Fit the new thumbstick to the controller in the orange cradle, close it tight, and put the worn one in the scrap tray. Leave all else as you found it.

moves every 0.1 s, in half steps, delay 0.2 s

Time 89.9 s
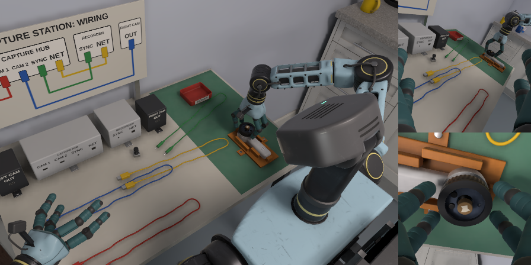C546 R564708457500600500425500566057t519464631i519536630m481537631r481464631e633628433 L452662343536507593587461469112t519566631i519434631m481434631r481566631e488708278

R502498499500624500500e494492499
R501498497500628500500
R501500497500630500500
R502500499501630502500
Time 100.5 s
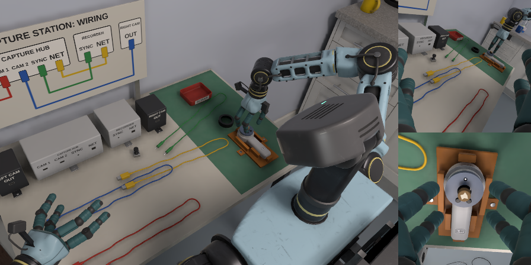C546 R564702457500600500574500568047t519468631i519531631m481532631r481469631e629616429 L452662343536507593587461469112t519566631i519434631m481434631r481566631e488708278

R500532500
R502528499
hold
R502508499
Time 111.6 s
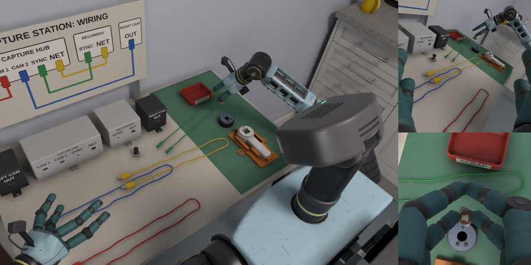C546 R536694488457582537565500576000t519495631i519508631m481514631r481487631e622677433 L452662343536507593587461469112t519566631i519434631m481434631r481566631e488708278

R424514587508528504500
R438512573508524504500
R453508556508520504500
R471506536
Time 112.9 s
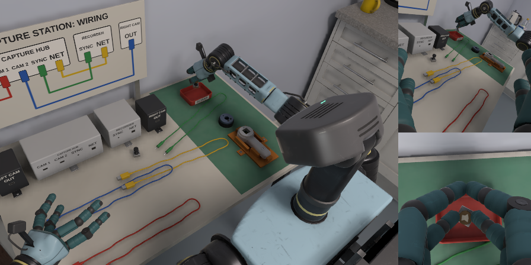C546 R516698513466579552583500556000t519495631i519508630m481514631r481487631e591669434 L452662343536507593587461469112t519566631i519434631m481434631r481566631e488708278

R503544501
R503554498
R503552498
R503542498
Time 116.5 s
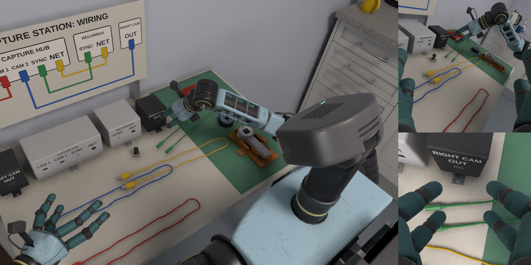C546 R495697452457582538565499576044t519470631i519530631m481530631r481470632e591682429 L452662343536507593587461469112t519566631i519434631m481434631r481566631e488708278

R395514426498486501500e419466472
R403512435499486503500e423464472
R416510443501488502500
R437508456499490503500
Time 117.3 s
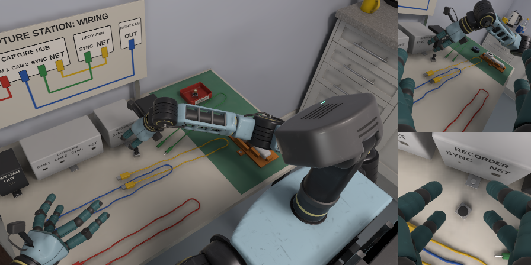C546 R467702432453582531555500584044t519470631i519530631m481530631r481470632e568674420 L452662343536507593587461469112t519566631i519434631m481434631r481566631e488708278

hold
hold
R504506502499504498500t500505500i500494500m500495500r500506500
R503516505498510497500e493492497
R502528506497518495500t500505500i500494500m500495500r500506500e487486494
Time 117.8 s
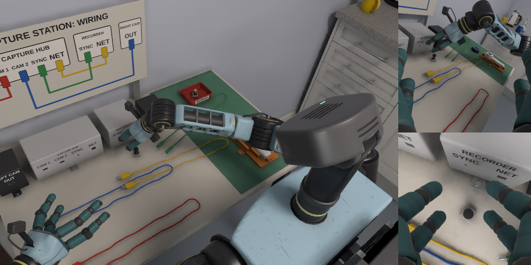C546 R466702431452582531554500584043t519470631i519530631m481530631r481470632e567674419 L452662343536507593587461469112t519566631i519434631m481434631r481566631e488708278

R503536508497524495500t500505500i500495500m500494500r500505500
R503540508497522495500t500505500
R503538505498518497500t500503500i500494499m500495499r500506499e489496491
R504530502t499500500i500499499m500499499r500502499e493494497
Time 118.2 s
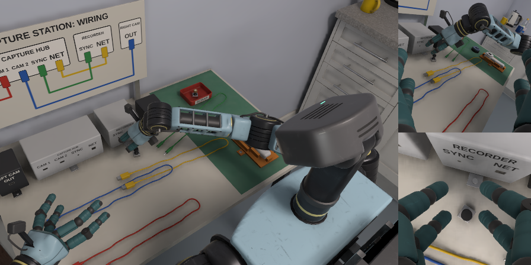C546 R466706432458584534562500578029t519477631i519523631m481523631r481477632e565672418 L452662343536507593587461469112t519566631i519434631m481434631r481566631e488708278

R504522502t500501500e498494501
R503512501i500501500r500499500e497496499
Re500498500
hold
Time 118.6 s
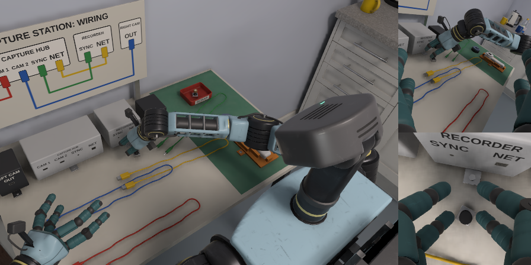C546 R466712433461585536567500574025t518479631i519520631m481521630r481480631e564672417 L452662343536507593587461469112t519566631i519434631m481434631r481566631e488708278

Rt500505500i500496500m500497500r500504500
hold
Rt500505500i500496500m500497500r500504500
Rt500505500i500496500m500497500r500504500
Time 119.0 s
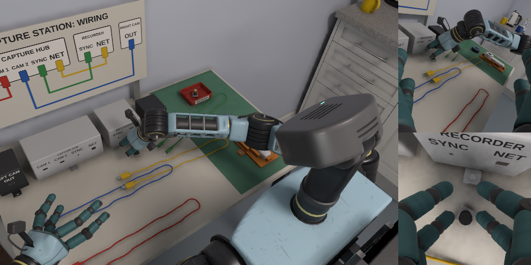C546 R466712433461585536567500574020t519482631i519519631m481520630r481482631e564672417 L452662343536507593587461469112t519566631i519434631m481434631r481566631e488708278

Rt500505500i500496500m500497500r500504500
Rt500505500i500496500m500497500r500504500
Rt500505500i500496500m500497500r500504500
Rt500505500i500496500m500501500r500499500
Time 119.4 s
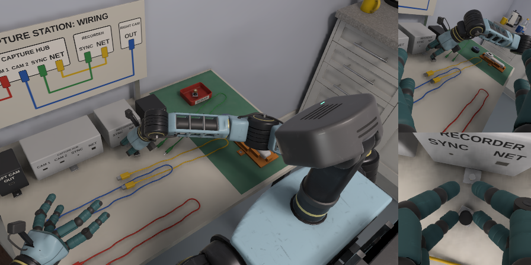C546 R466712433461585536567500574009t519489631i519514631m481516630r481486631e564672417 L452662343536507593587461469112t519566631i519434631m481434631r481566631e488708278

Rt500505500i500496500r500499500
Ri500496500m500501500
Ri500496500
Ri500496500
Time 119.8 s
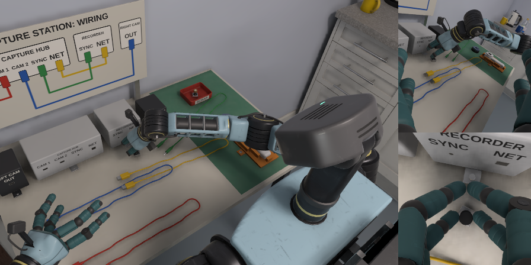C546 R466712433461585536567500574000t519494631i519510631m481517631r481486631e564672417 L452662343536507593587461469112t519566631i519434631m481434631r481566631e488708278

Ri500495500
R504492499t500504498i500495498m500496499r500506498
R504484499m500495499
R503474501
R502470499
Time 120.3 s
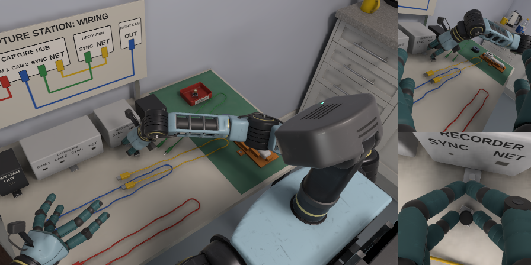C546 R466712433461585536567500574000t519495631i519508631m481516631r481487631e564672417 L452662343536507593587461469112t519566631i519434631m481434631r481566631e488708278

R502470499t500504499
R502472499
hold
hold
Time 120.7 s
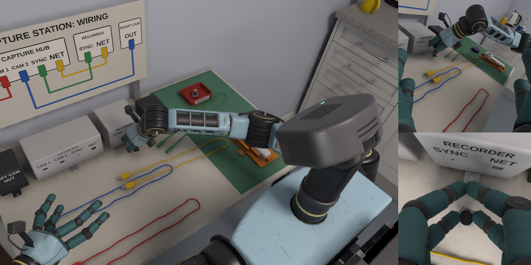C546 R466707433461585536567500574000t519496631i519508631m481516631r481488631e564670418 L452662343536507593587461469112t519566631i519434631m481434631r481566631e488708278

hold
Rt500503499
Ri500496498
Rt500502498
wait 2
R504498499
hold
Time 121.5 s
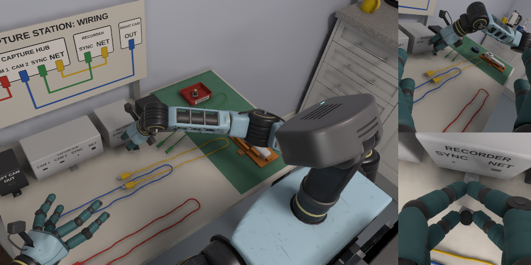C546 R466706433461585536567500574000t519495630i519508631m481516631r481488631e564669418 L452662343536507593587461469112t519566631i519434631m481434631r481566631e488708278

hold
R503498501
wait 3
R519488504i500497498
R537478509499498498500
R566462516498494494500
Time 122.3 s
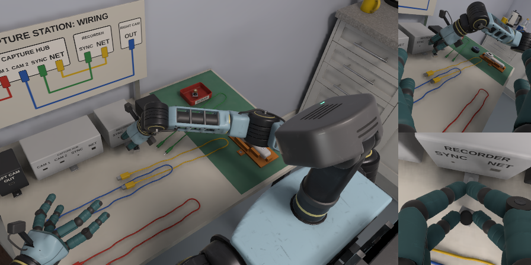C546 R466706433461585536567500574000t519495630i519508631m481516631r481488631e564669418 L452662343536507593587461469112t519566631i519434631m481434631r481566631e488708278

R592452525499492491500
R612450531498490489500
R626454534497490488500
R633464536497490488500
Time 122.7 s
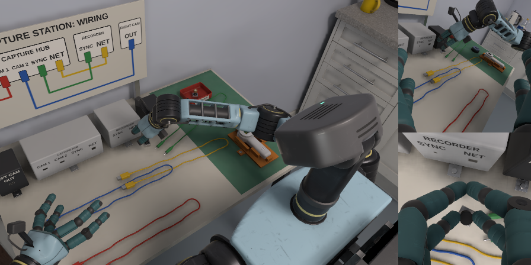C546 R477700436462586534564498576000t519496630i519509630m481516631r481488631e571669424 L452662343536507593587461469112t519566631i519434631m481434631r481566631e488708278

R638476537497490485500e605504542
R640486536497490485500
R640494536497488485500
R641496538496488486500
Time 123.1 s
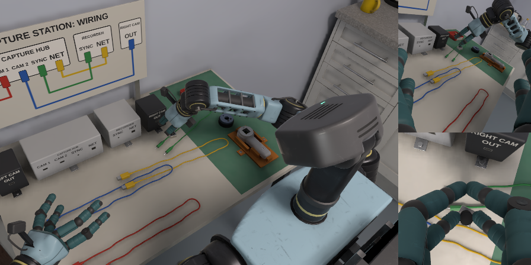C546 R498694442465588531560495580000t519496630i519509630m481516631r481488631e587669433 L452662343536507593587461469112t519566631i519434631m481434631r481566631e488708278

R641500538496488486500
R643500537496488486500
R641500538496488486500
R641504538496488486500
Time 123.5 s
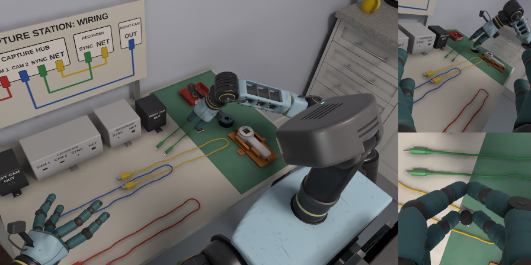C546 R517694447468591528555493584000t519496630i519509630m481516631r481488631e607669437 L452662343536507593587461469112t519566631i519434631m481434631r481566631e488708278

R640508536496488486500
R632516535497490488500
R619520531497490488500
R598522524496492491500
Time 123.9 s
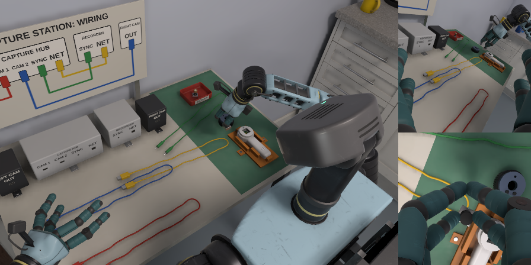C546 R542695454473593524547491588000t519496630i519509630m481516631r481488631e628666436 L452662343536507593587461469112t519566631i519434631m481434631r481566631e488708278

R574520518497494492500
R546514510
R522506504
hold
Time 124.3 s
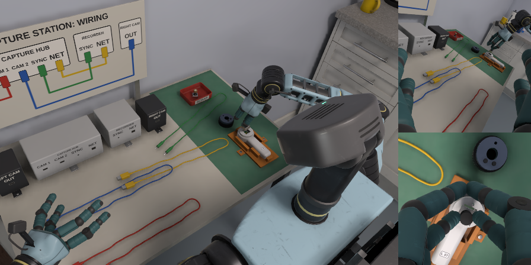C546 R558698458476595522543490590000t519496630i519509630m481516631r481488631e643661431 L452662343536507593587461469112t519566631i519434631m481434631r481566631e488708278

hold
hold
Rt500502500
hold
R501500497t500502499
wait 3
R499504498
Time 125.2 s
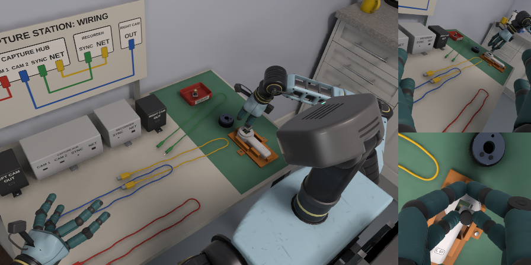C546 R559699458477595521543490590000t519496630i519509630m481516631r481488631e645660430 L452662343536507593587461469112t519566631i519434631m481434631r481566631e488708278

R499508498i500497499
R499512498499500498500
R499512498
R500512500501500497500
R502510499
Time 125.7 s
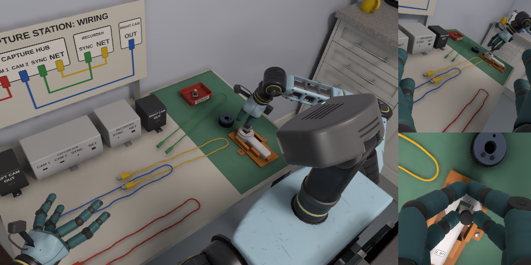C546 R559700458478595521543490590000t519496630i519509630m481516631r481488631e645660430 L452662343536507593587461469112t519566631i519434631m481434631r481566631e488708278

R500508500
R499504498
R494502499
R494500499
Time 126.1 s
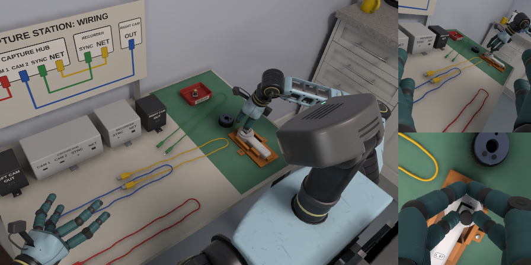C546 R559702458479595521543489590000t519496630i519509630m481516631r481488631e644661430 L452662343536507593587461469112t519566631i519434631m481434631r481566631e488708278

R497502499500500507500
R503502498502500513500
R511502498503500522500
R515502497505500528500
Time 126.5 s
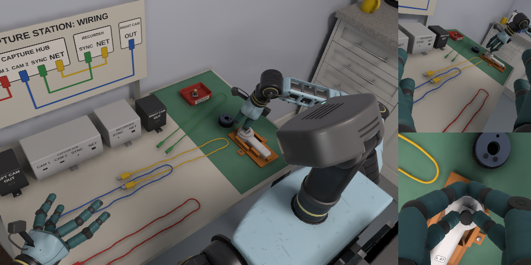C546 R558703458478595521543490590000t519496630i519509630m481516631r481488631e644662430 L452662343536507593587461469112t519566631i519434631m481434631r481566631e488708278

R517504496506500530500
R515506497505500528500
R512506497502498521500
R508508497502498513500
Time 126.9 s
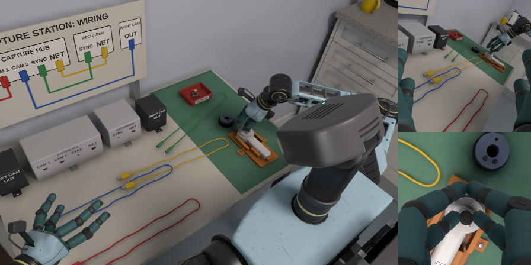C546 R559703458466591523544493590000t519496630i519509630m481516631r481488631e652657425 L452662343536507593587461469112t519566631i519434631m481434631r481566631e488708278

hold
R503506498
hold
hold
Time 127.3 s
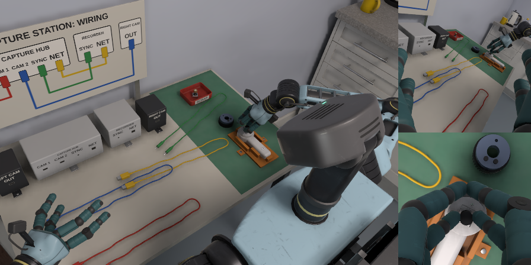C546 R560705458457587524544496590000t519496630i519509630m481516631r481488631e657653422 L452662343536507593587461469112t519566631i519434631m481434631r481566631e488708278

hold
Rt500501499
Rt500497500i500501499m500498499r500501499
Rt500488501i500508500m500502500r500496500
Rt500484501i500513501m500504501r500492501
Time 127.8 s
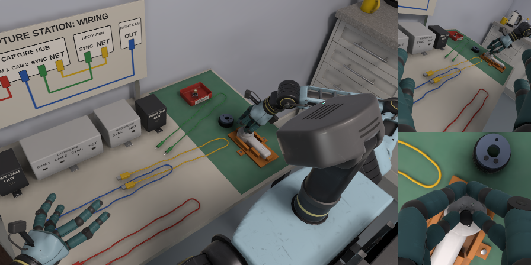C546 R561705458457587524544496590000t519495630i519509630m481516631r481488631e657653421 L452662343536507593587461469112t519566631i519434631m481434631r481566631e488708278

Rm500504500r500492500
hold
Rr500498500
Ri500501500m500501500
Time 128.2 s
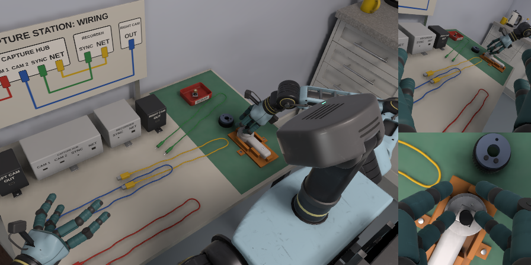C546 R561705458457587524544497590022t519481631i519519631m481519631r481482631e657653421 L452662343536507593587461469112t519566631i519434631m481434631r481566631e488708278

R500496500t500494500i500506500m500507500r500494500
R500484500t500486500i500514500m500515500r500486500
R500470500499502498500
R496456505495504496500r500491500
R488452515490508492500
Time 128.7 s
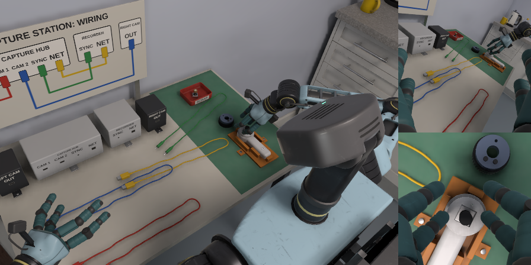C546 R561704458457587524544496590044t519469631i519529631m481529631r481471631e657653422 L452662343536507593587461469112t519566631i519434631m481434631r481566631e488708278

R476466536482514481500
R463488556472522468500
R452508566466528460500
R448522566466530456500
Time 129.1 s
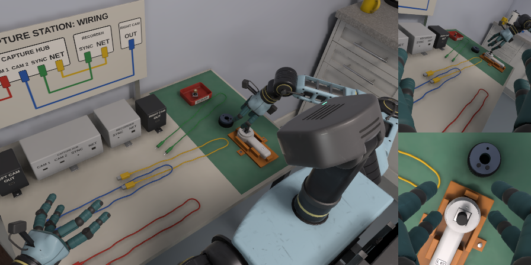C546 R558698462464591521548500588054t519465631i519535631m481535631r481466631e653656425 L452662343536507593587461469112t519566631i519434631m481434631r481566631e488708278

R453530556472528458500
R462534547477524462500
R473532535486518471500
R481528525490512478500
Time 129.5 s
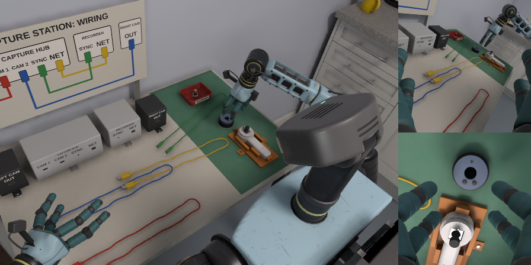C546 R552701471485599507560504580054t519465631i519535631m481535631r481465631e628665436 L452662343536507593587461469112t519566631i519434631m481434631r481566631e488708278

R488518515497508488500
hold
hold
hold
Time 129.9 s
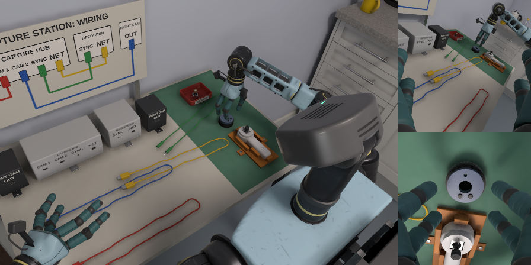C546 R548706476499600499567501574054t519465631i519535631m481535631r481465631e614666438 L452662343536507593587461469112t519566631i519434631m481434631r481566631e488708278

hold
R503500501500500500500
hold
hold
hold
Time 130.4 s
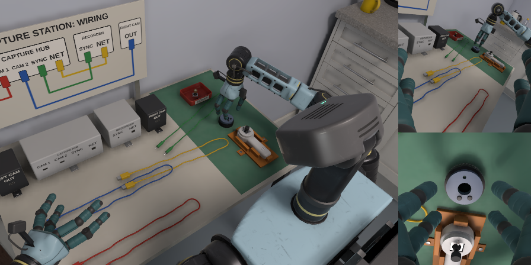C546 R548706477500600500568500574054t519465631i519535631m481535631r481465631e613666438 L452662343536507593587461469112t519566631i519434631m481434631r481566631e488708278

R501516497t500502500i500497500m500497500r500503500
R501532497t500505499i500492499m500492499r500508499
R501544497t500502500i500498500m500498500r500502500
R501544497t500505499i500493499m500493499r500507499
R502538499t500502500i500497500m500498500r500502500
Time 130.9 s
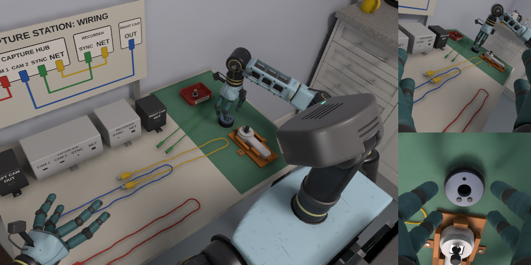C546 R548708477500600500567500574049t519467631i519532631m481532631r481468631e613666438 L452662343536507593587461469112t519566631i519434631m481434631r481566631e488708278

R502530499t500505499i500492499m500492499r500508499
Rt500499501i500502501m500502501r500497501
hold
Ri500505501m500505501r500495501
